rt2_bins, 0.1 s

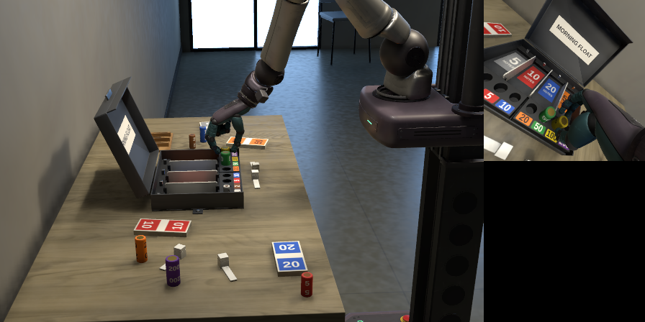R 497 -88 66, 3 -1 -100, 100 0 3, 28, tips 15 26 124, 24 69 125, 6 69 125, -10 41 60, -21 39 54. Base. Camera 529 1523 671, -4 -93 -37, -100 5 -1

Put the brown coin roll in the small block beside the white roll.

0 134 118 134 128 128 128 170 128 128 128 128 128 128 129 128 128 128 128 128 128 128 128 128 128 128
